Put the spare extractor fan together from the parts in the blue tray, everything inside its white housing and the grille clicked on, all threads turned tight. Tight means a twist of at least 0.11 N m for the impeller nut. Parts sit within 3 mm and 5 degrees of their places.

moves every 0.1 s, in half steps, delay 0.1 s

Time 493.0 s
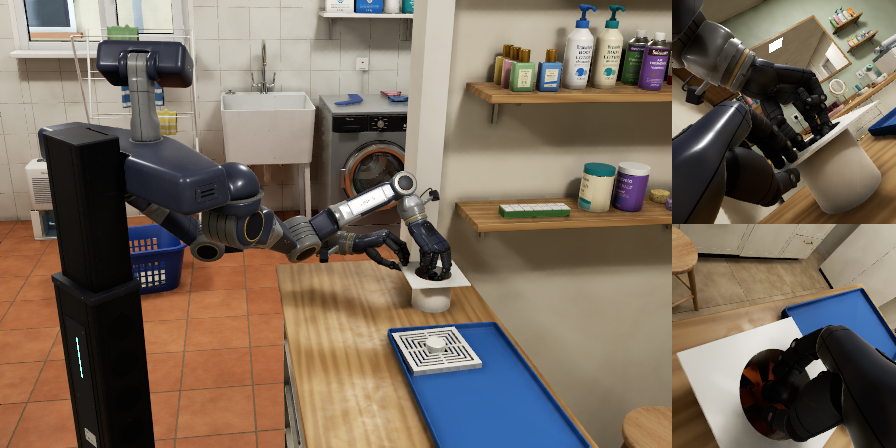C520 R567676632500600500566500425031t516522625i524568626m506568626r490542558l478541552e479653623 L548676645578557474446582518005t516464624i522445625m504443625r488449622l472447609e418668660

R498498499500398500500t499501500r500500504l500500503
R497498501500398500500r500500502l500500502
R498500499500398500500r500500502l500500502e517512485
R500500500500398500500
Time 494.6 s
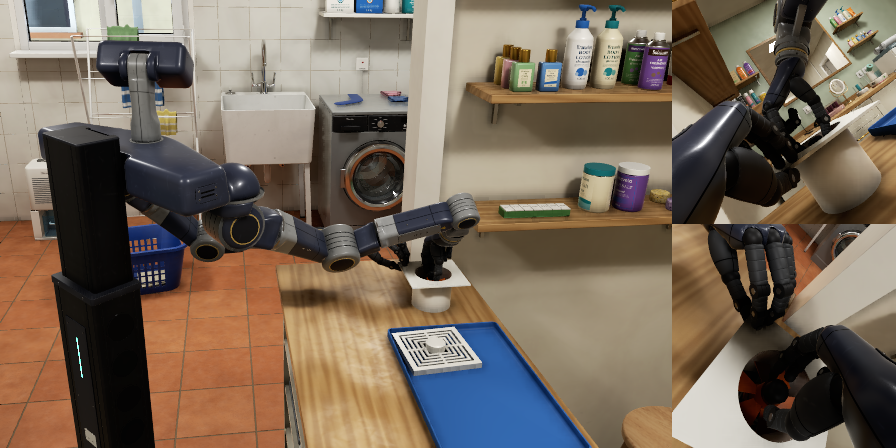C520 R567676633500600499479501598034t515522625i524571626m506570625r490541566l478539560e505648604 L548676645578557474446582518005t516464624i522445625m504443625r488449622l472447609e418668660

R496498500501472498500t500506500i500494500
R496498500501450498500t500506500i500494500m500495500
R497498501502450501500t500501500i499494500m500494500
R497498501502460501500t500499500i500494500m500495500
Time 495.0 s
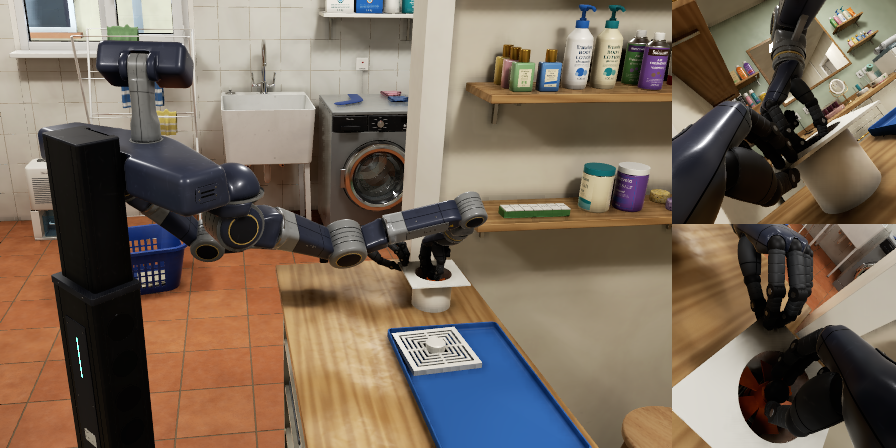C520 R567676633500600500455500590023t515527625i524565626m506565625r490541566l478539560e508644602 L548676645578557474446582518005t516464624i522445625m504443625r488449622l472447609e418668660

R496498500500472500500i500494500m500495500
R496498500500484500500i500494500m500494500
R497498498500492500500i500499500m500494500
R498498499500494500500t500504499i499497499m500499499
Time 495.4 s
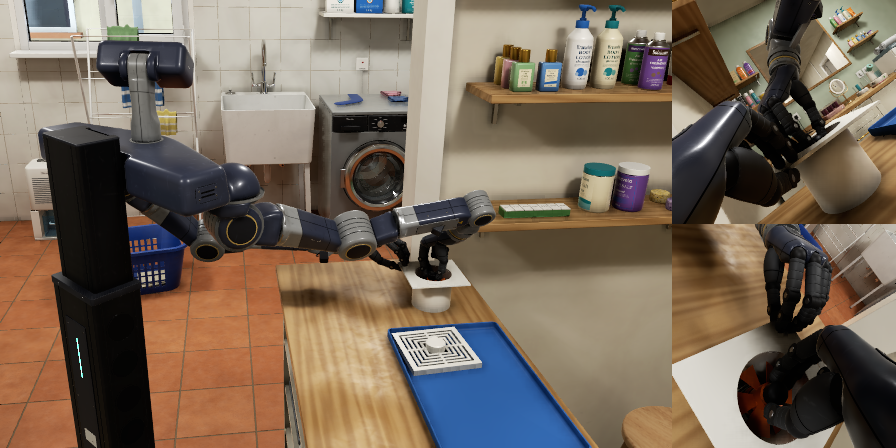C520 R567676633500600500439500580020t515524625i524560626m506559626r490541566l478539560e513637599 L548676645578557474446582518005t516464624i522445625m504443625r488449622l472447609e418668660

R498498499t500512498i499495498m500498498r500500499l501501499
R497498498501504498500t501517496i498492497m500496497r500500497l501500497
R496498500501520498500i499491497m500494497
R496498500500536500500t501516496i498490497m499493497r500500497l501500497
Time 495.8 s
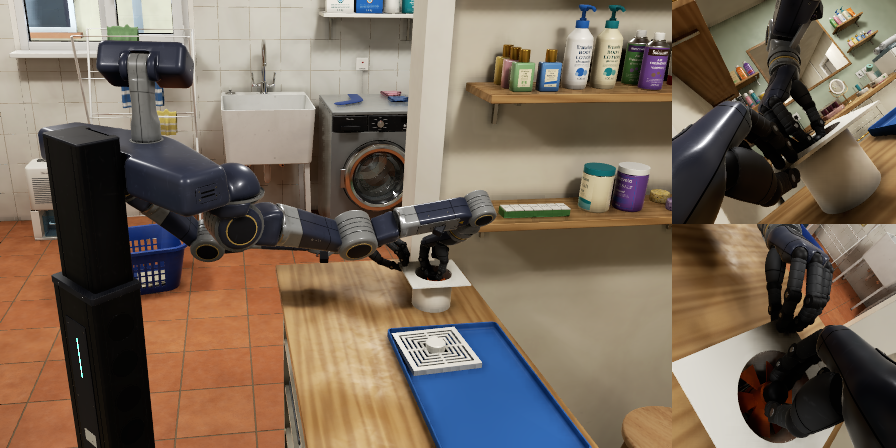C520 R567676633500600501441500580018t515527625i524560626m507559625r490541564l479539558e514637598 L548676644578557474446582518005t516464624i522445625m504443625r488449622l472447609e418668660

R497498501500558500500t502515496r500500497l501501497e460548529
R499498502500580500500
R497498501497596501500t503516496m500493497r500500497l500500498
R497498501497602501500t504518495i498490497m500492497r500500497l500500498
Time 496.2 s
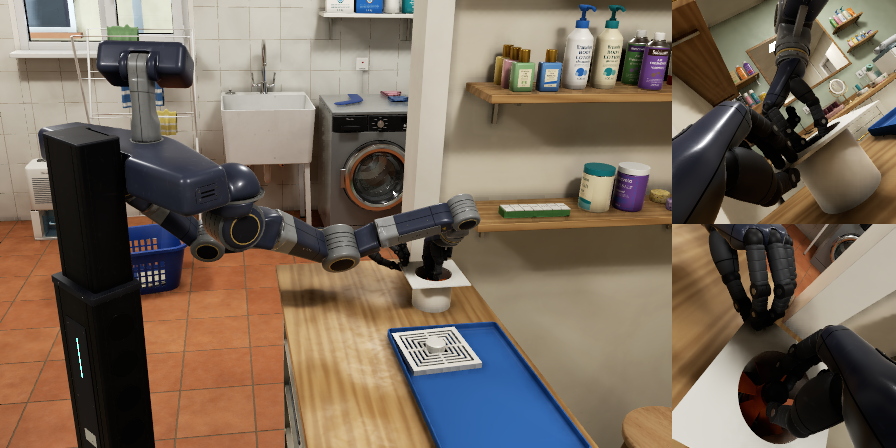C520 R567676633500600501478499598017t514527625i524559626m506559625r490541561l479540555e505648604 L548676645578557474446582518005t516464624i522445625m504443625r488449622l472447609e418668660

R498500499500604500500t504520494i498489496m500491496l500500498e421546538
R498500499500604500500t504521494i498488496r500501497l500501498
R497500498498604499500l500501498
R497500498498606499500
